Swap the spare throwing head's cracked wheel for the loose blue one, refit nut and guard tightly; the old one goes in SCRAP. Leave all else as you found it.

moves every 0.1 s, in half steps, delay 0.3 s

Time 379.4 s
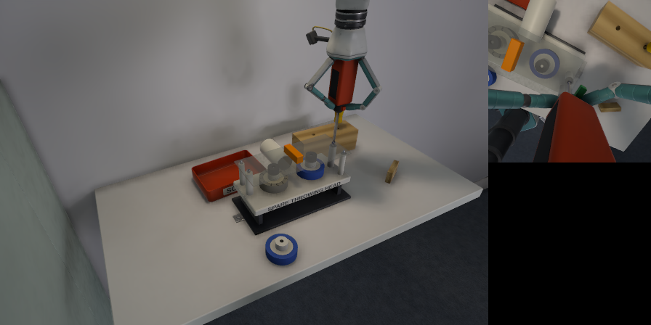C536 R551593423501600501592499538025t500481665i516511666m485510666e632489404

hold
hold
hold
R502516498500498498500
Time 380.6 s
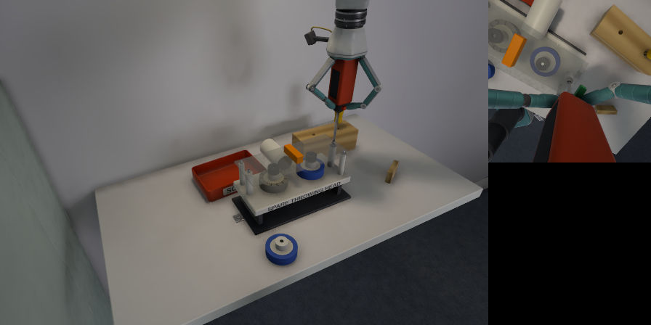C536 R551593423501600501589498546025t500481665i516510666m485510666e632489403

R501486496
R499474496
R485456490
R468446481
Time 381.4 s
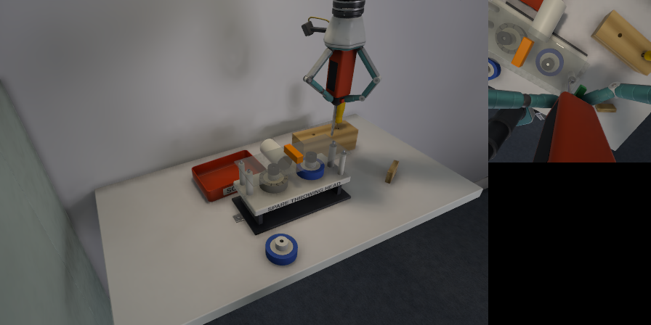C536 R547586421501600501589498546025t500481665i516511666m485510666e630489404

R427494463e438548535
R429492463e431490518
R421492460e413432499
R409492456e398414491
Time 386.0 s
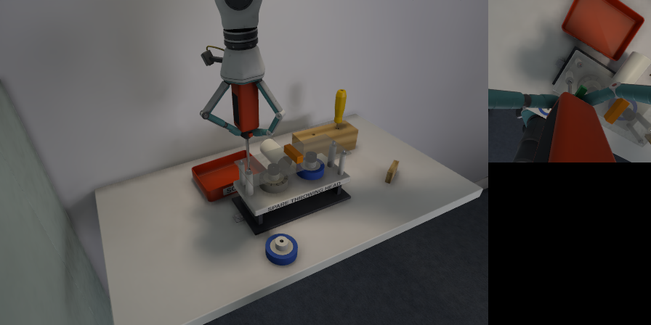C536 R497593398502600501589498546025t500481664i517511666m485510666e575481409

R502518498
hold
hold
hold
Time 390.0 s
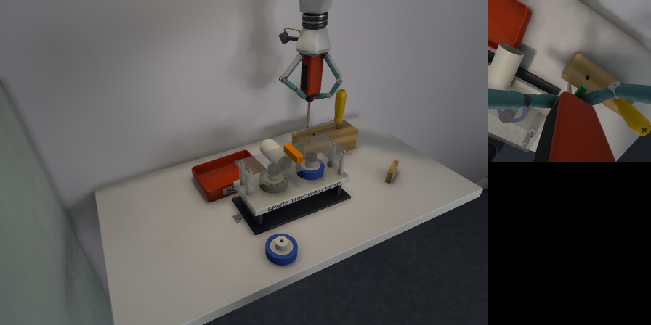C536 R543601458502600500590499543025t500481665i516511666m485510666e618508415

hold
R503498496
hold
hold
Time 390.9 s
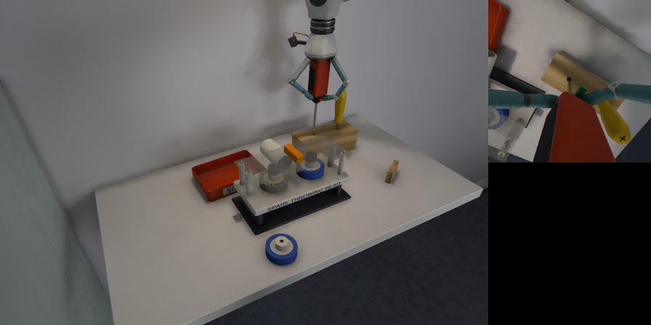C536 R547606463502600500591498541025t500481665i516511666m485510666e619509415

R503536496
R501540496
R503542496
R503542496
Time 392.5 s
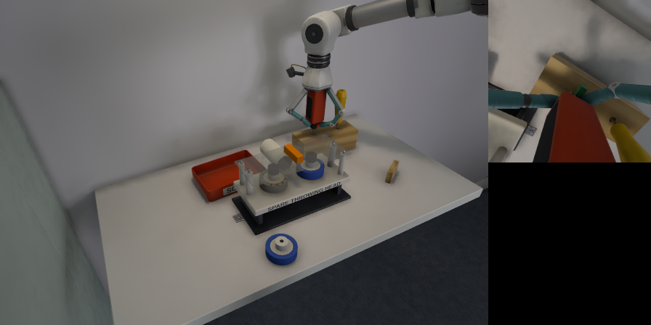C536 R547627463502600500591498541025t500481665i516511666m485510666e617525417

Rt500429530i557531532m443533532
R500506498t500433515i560534515m440535515
Ri533519500m467519500
Rt500490499i514508497m484509497
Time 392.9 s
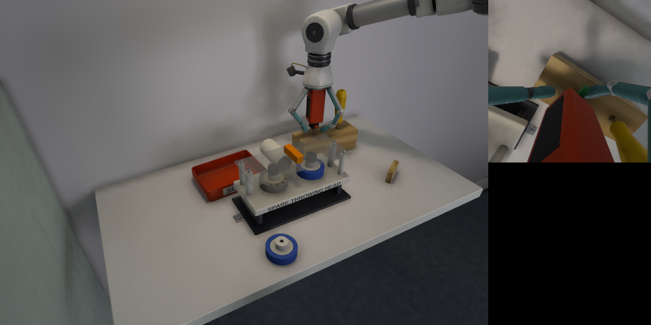C536 R547627463502600500591498541098t500440699i546526700m454526700e617525417

Rt500498500m491506498
Rm493505498
Rm497502499
hold
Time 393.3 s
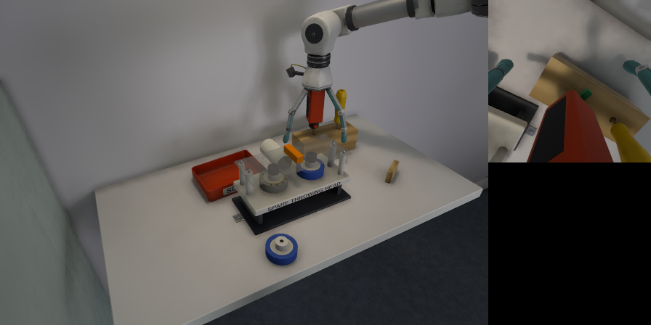C536 R547627463502600500591498541175t500403699i582547700m415549699e617525417

Rm500499500
Rm502499500
Rm502498501
Rm502499501
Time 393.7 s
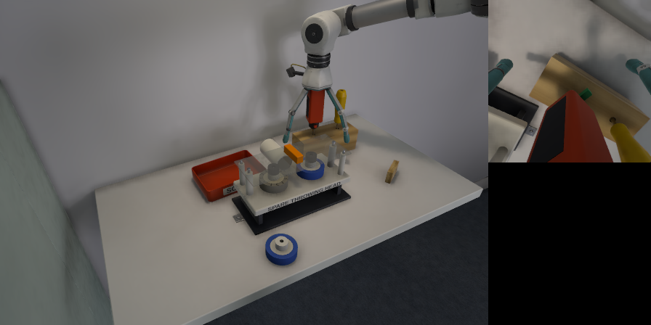C536 R547626463502600500591498541175t500404700i583548700m412551698e617525417

Rt500502500i499499500m503498501
R503492496t500507500i494497500m508495500
R503480496t500512500i490494500m511494500
R503462496t500511500i490495500m510495500
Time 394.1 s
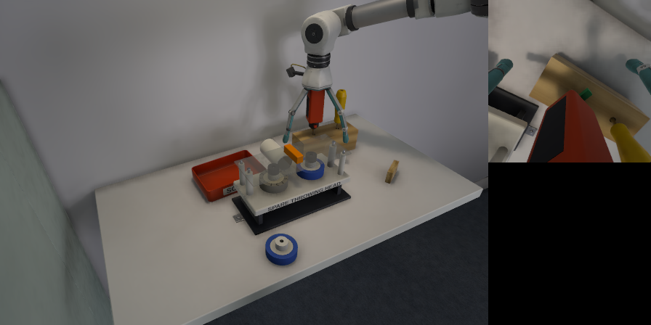C536 R547627463502600500591498541175t500404700i583548700m415549699e617525417

R503442496t500511500i491495500m510494500
R503416496t500511500i491495500m510494500
R501394496t500511500i491495500m510494500
R501374496t500511500i491495500m510494500
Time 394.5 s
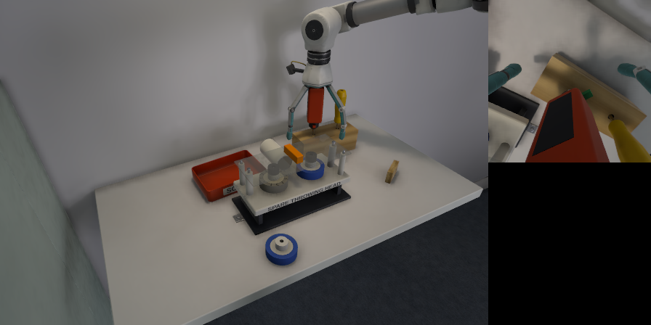C536 R547622463503600500591497541149t500419700i570541700m430541700e617521417

R503366494t500511500i491494500m510494500
R503360494t500511500i491494500m510494500
R501362492t500511500i490494500m510494500
R489398468500508502500t500511500i490495500m510494500
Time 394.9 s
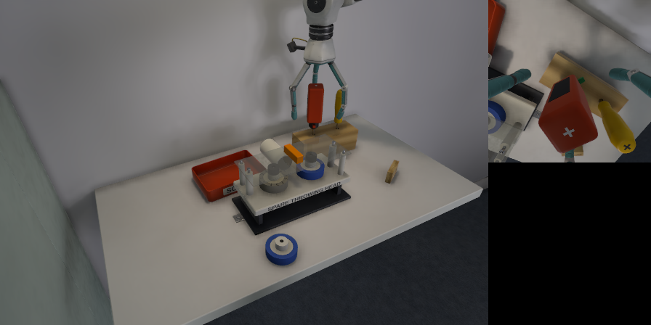C536 R547603463502600501591498541119t500435700i558534700m443533700e618508415

R474446433500518502500t500504500i492496500m504498500
R460494403500526502500t500504500i496498500m503498500
R452522386500532500500i498498500m504498500
R449536381500534502500t500509499i491494499m512493499
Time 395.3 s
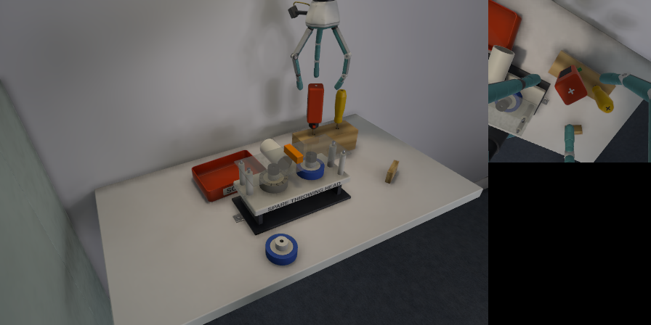C536 R545585459502600501593498538092t500448700i546527700m455526700e620499412

R449542379500534502500t500500499i499499500m501500500
R449544379500534502500t500498500m497502500e478508509
R449544377498534502500i504503500
R449542379498534502500
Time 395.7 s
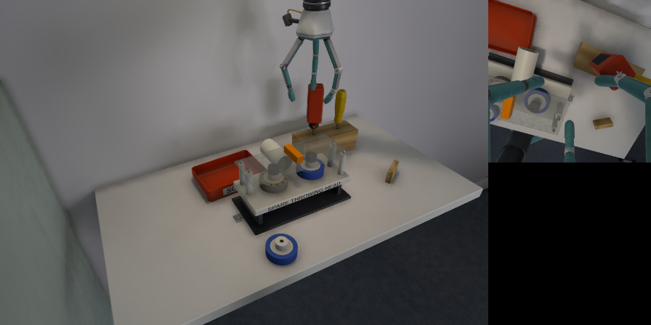C536 R536590440501600501598498520078t500453699i540522699m462522699e619497412

R449542381498532502500
R460548403500526502500
R472554431500520502500
R485554463
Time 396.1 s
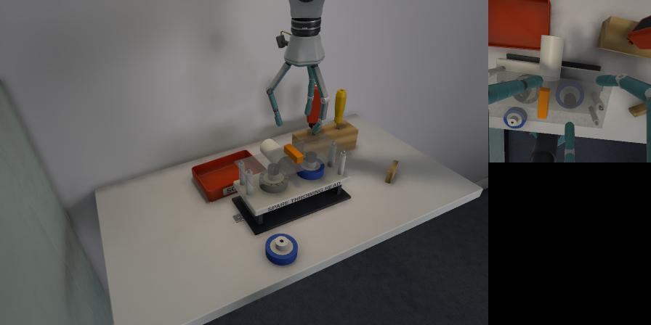C536 R528598420501600500600499500087t500450699i544525699m457525699e611497414

R494546483
R499530494
hold
hold
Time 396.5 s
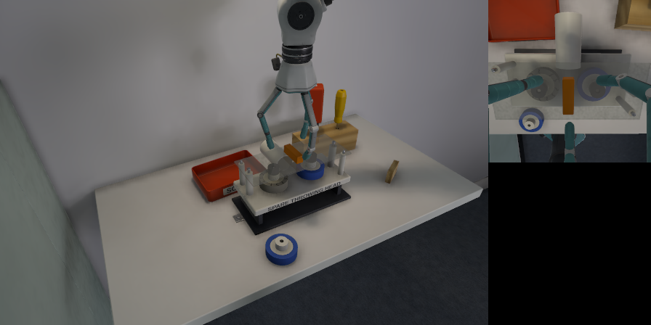C536 R524607411501600500600499492087t500450699i544525699m457525699e604497415

hold
Rt500508500i493496500m504498500
Rt500510500i491495500
Rt500510500i491495500
Rt500509500i492495500
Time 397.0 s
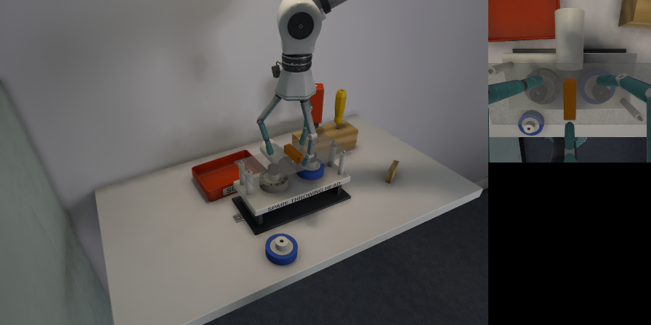C536 R524609411500600500600500492087t500450699i543525699m457525699e604498416

Rt500508500i492495500m501499500
Rt500508500i492496500
Rt500508500i492496500
Rt500508500i493496500
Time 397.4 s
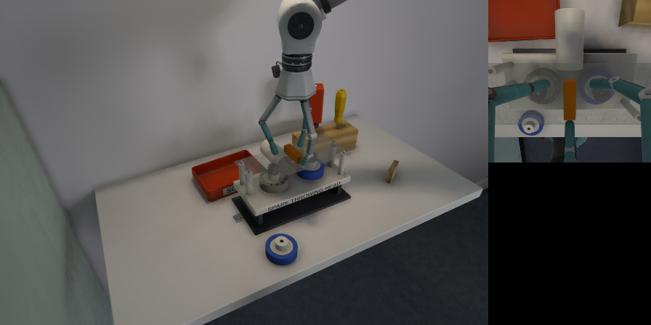C536 R524609411500600500600500492066t500464700i532518699m461523699e604498416

hold
Rt500502500
hold
hold
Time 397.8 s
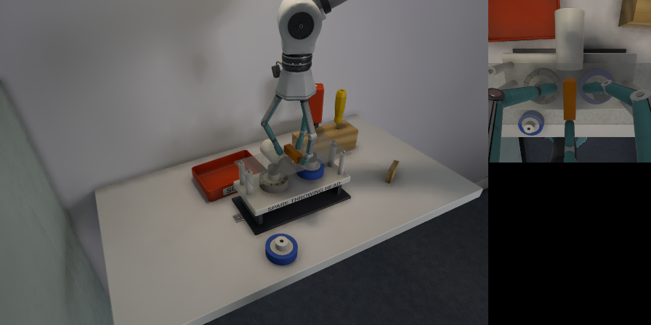C536 R524609411500600500600500492051t500475700i522513699m461522699e604498416

Rt500506501i495497501m506497500
hold
Rt500507500i494496500
Rt500506499i492495499
Rm502499500
Rt500505499i492496499m503498500
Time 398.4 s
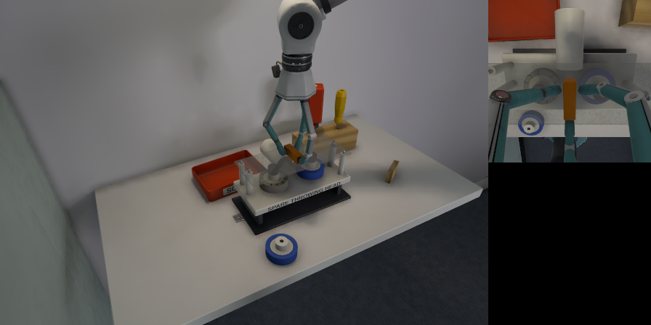C536 R524609411500600500600500492039t500481700i516510700m466520699e604498416

Rt500508498i491495498m504497500
Rt500510498i491494497
Rt500510498i490492496m505496500
Rt500510497i490491496m506496499
Rt500511496i491490496m506495499
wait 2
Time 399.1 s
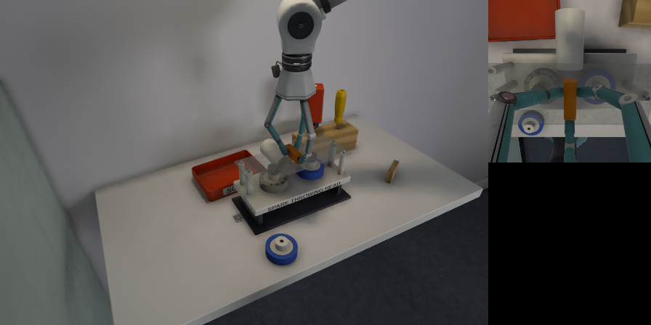C536 R524609411500600500600500492033t500486700i513508701m467519700e604498416

hold
R501496496500498500500
R501494496503498496500
R501492496503498494500
R498490498
R500488498503500496500
R500486498
R501486496
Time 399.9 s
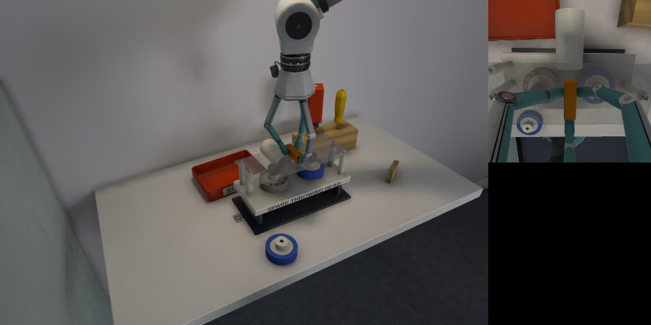C536 R524609411503600501600497493033t500486700i513508701m466519700e602496415

hold
hold
hold
hold
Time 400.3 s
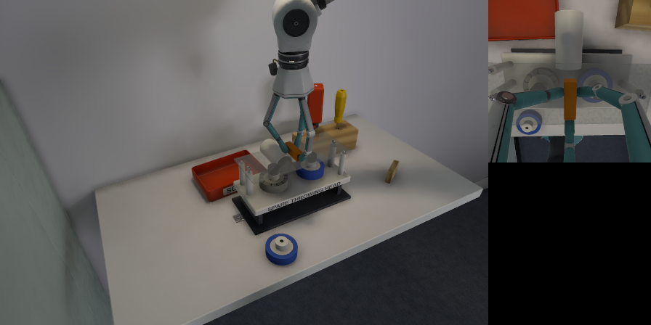C536 R524607411504600502600497493033t500486700i513509701m466519700e601495415

R503490496
R503484496
R503478496
R503474496
R507464493
R520458487
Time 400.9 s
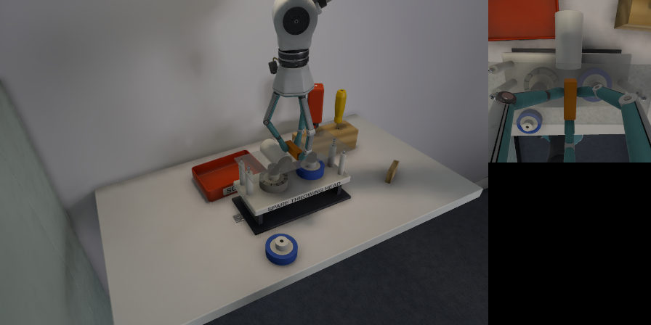C536 R524606411504600502600497493033t500486700i513509701m466519700e602495415

R547464471
R574480454e577506485
R594496439e580490476
R603508434498500500500e574460463
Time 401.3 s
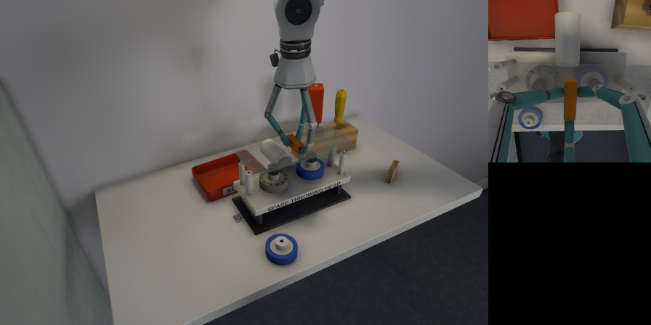C536 R526601411503600502600497493033t500486700i513509701m466519700e607494414

R605522431
R603536434
R592558441
R576578453
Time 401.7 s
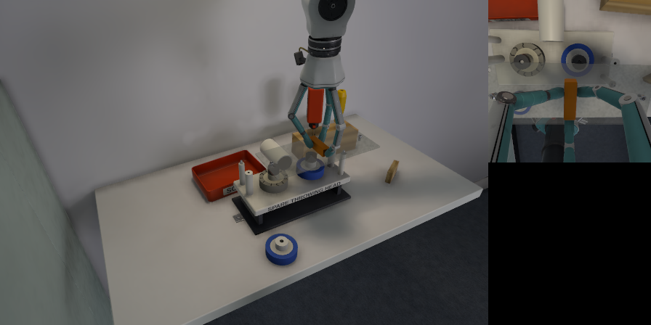C536 R541601401503600502600497493033t500486700i513509701m466519700e620489409

R554600466
R534614477
R518618487
R507612493
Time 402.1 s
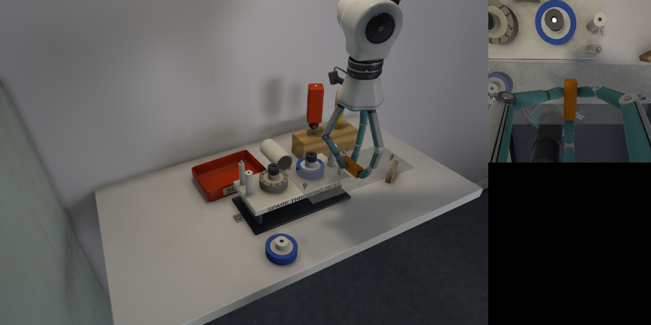C536 R556611392503600501600497493033t500486700i513509701m466519700e623487406

R503594496
R501576496
R501552496
R501534496
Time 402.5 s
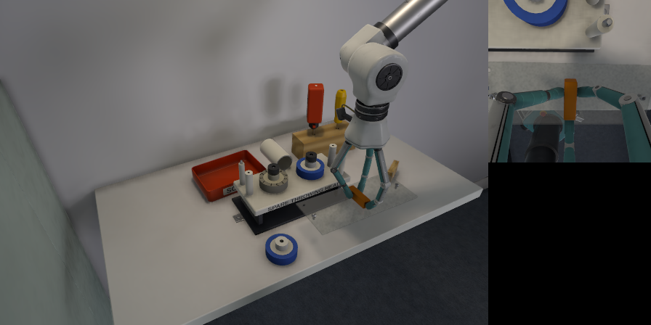C536 R559631391503600501600497493033t500486700i513509701m466519700e620503413

R501520496
R501514496
R500508498
hold
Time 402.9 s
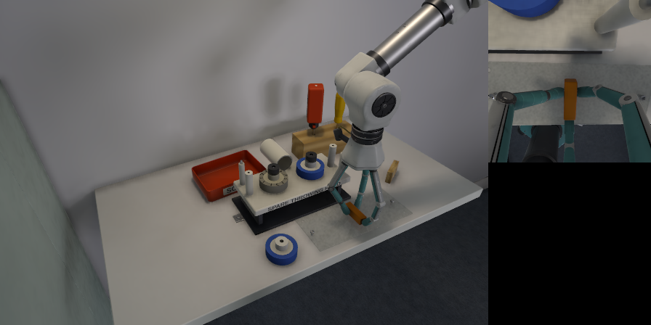C536 R559641390503600501600497493033t500486700i513509701m466519700e619511415

hold
hold
Rt500493500i508504501m488507501
Rt500487503i512507503
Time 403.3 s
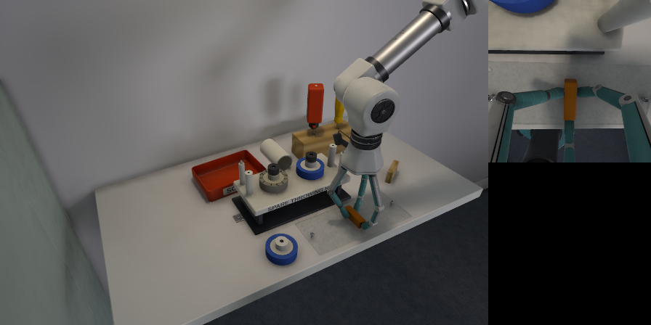C536 R559642391503600501600497493033t500486700i513509701m466519700e619512415

Rt500487503m488507501
R501498496t500487502i511506501m490506499
Rt500491500
Rt500492500i506503499
Rt500492499i507503499
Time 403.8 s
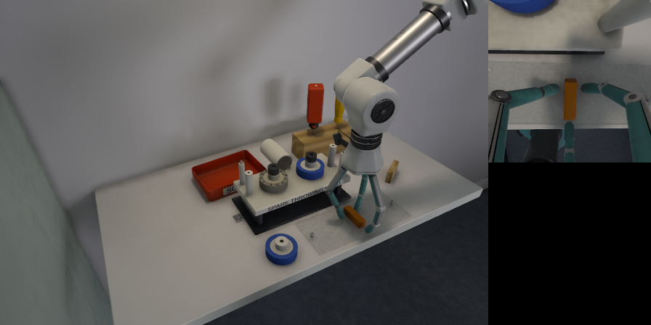C536 R559642391503600501600497493060t500473702i524515704m454526701e619512415

Rt500492500i507503499
Rt500492499i507504499
Rt500491499i507504499
Rt500492499i507504499
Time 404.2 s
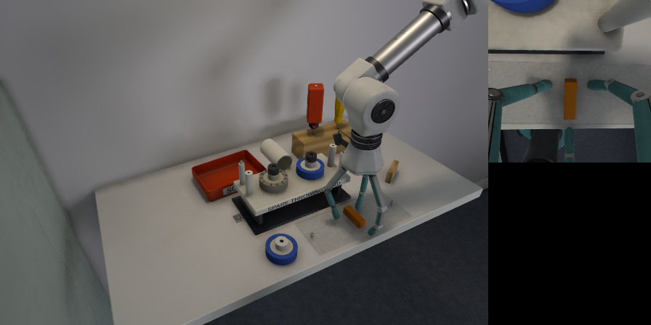C536 R559642390503600501600497493079t500461702i533520703m448530700e619512415

Rt500491499i508504499
Rt500491499i508504499
Rt500491499i508504499
R500490498t500507499i494497498m504498499
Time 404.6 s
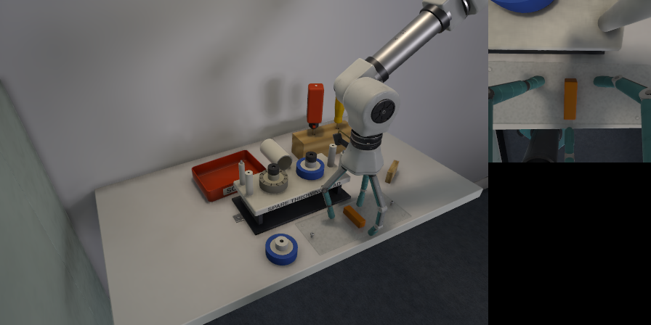C536 R559642390503600501600497493094t500450701i542525701m448530700e619512415

R500474498i491495499m509495500
R498448498500502500500t500511500i491495500m510495500
R494422499500508500500t500510500i491495500m511494500
R480404501500522500500t500512500i490494500m510494500
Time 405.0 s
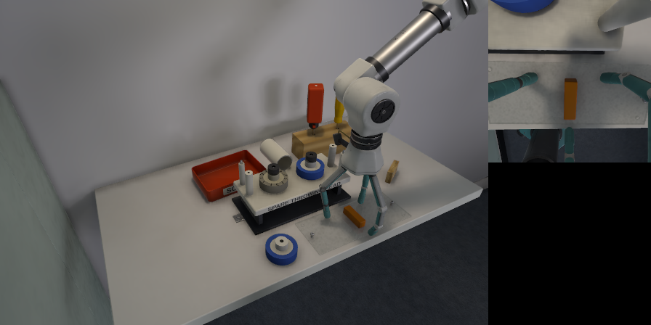C536 R559642391503600501600497493095t500447700i545526700m450528699e619511415

R460396508500544500500t500512500i489494500m510494500
R437406515500566502500t500512500i489494500m511494500
R422424521500584502500t500505500i495497500m511494500
R414446524502594502500t500505500i496497500m505497500
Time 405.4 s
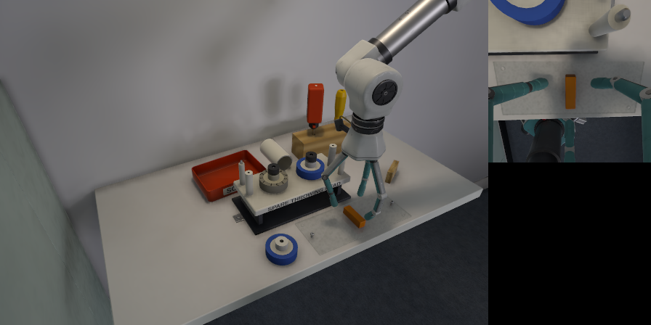C536 R557629391503600501599497485065t500462700i532519700m464521700e621500412

R411462525502598502500t500503500m505497500
R409472527502598502500t500506498i493496498m506497498
R409478527502598502500t500501500i499500500m502499500
R409478525502600502500
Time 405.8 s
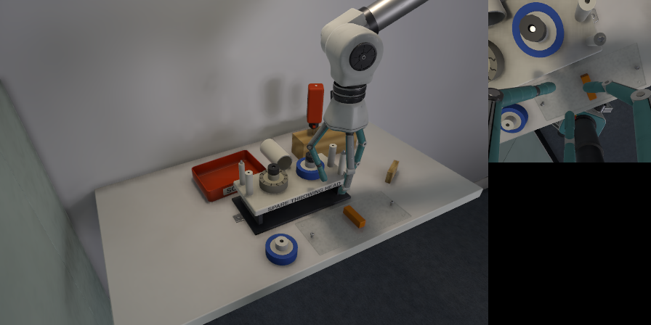C536 R544617395502600500581498441044t500472700i524514700m475515700e620508415

R409478525502600502500
R414478524502596500500
R420480520502588500500
R433482516502572500500
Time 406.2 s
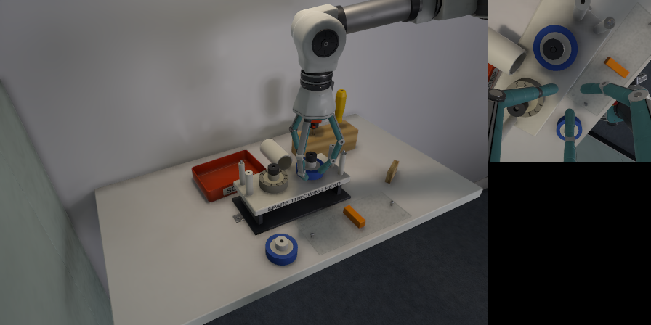C536 R528613400501600499536499407040t500473700i522513700m477513700e613539417

R450486511502554500500
R469490505502536500500
hold
hold
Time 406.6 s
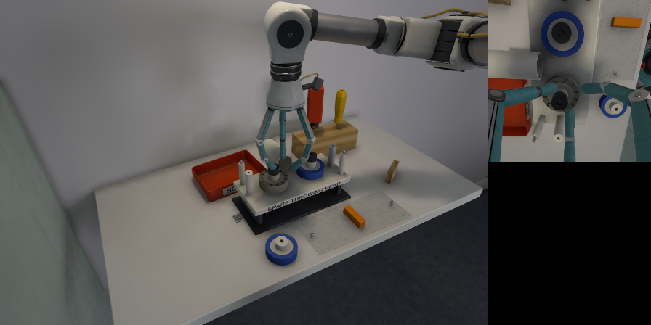C536 R515610404500600499488499401040t500473700i523513700m477513700e600554415

hold
hold
R500510498t500501500i499499500m501499500
R500522498i499500500
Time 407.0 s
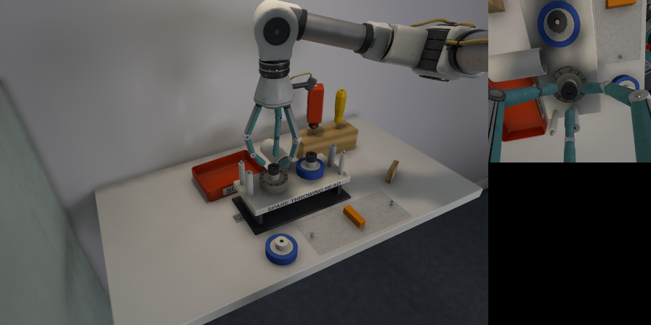C536 R512610405500600499476500403040t500473700i523513700m477513700e598556415

R502532498
R502532498
R503522496
hold
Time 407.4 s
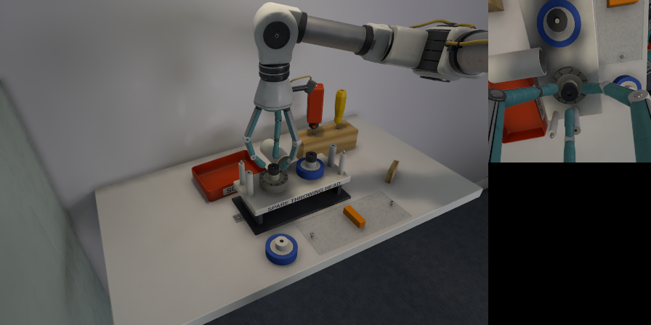C536 R512613405500600500476500403038t500474700i522513700m478513700e599556415

hold
hold
hold
Rt500506500i495497500m505497500
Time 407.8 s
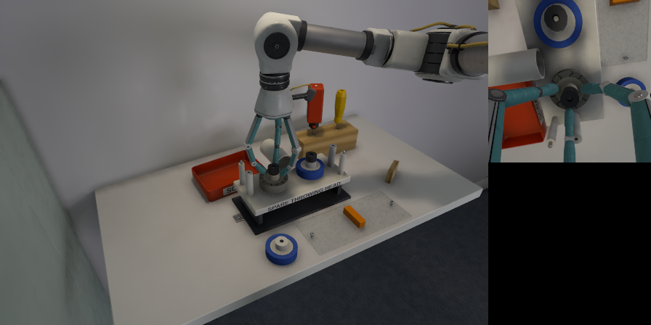C536 R512616405500600500476500403038t500474700i522513700m478513700e599557415

Rt500511500i491494500m509495500
Rt500506499i492495498m508496498
Rt500501500i499499500m501500500
Rt500507498i493496498m508495498
Rt500517495i482489493m520489493
Rt500525491i471483487m530483487
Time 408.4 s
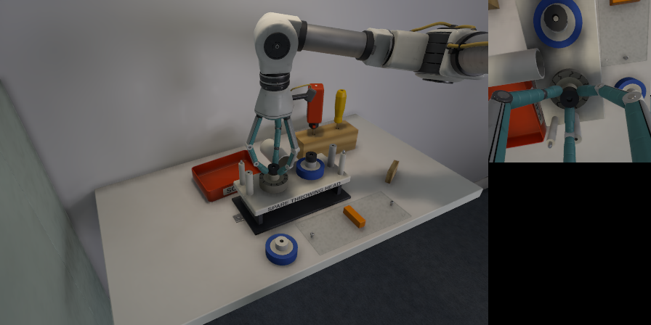C536 R512616405500600500476500403023t500482699i515509699m484509700e599557415

Rt500526490i469482485m532482485
Rt500524490m531482485
Rt500524491
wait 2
R501496496502494500500
R501496496502486500500
R501496496500476500500
R501496496500470500500
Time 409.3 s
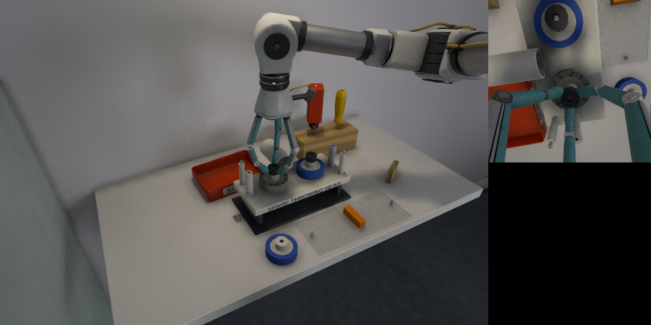C536 R512616405500600500477500403020t500484699i514509699m485508699e599557415

R501496496500464500500i470481485m532485485
R501496496500464500500
R501496496500464500500i472479486m534488485
R499496496500468500500i474477486m535489485
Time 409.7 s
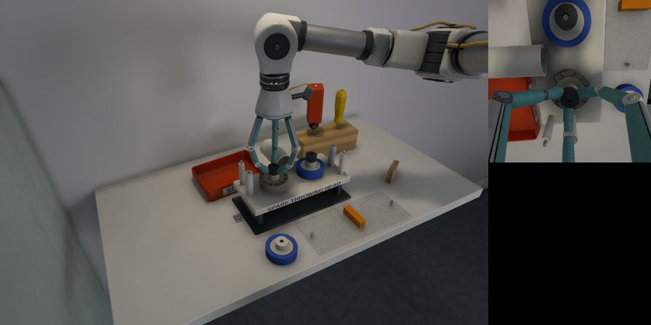C536 R512616405500600500492500400020t500484699i513510699m484506699e599556415

R499496496502472500500i475476486m536491485
R501496496502476500500i476475486m537493485
R501496496500480500500
R501496496500480500500i477472486m538495485
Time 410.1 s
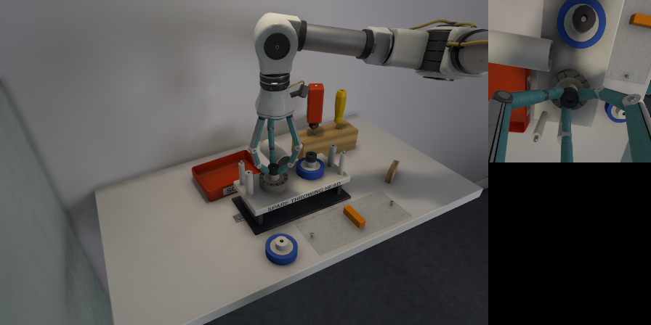C536 R512616405500600500511500401020t500484698i511512699m483504699e599556415

R501496496500480500500i478471486m539496485
R501496496500480500500t500523492i478470486m540498485
R501496496500480500500i479469485m540499484
R501496496500480500500i479468485m540500484
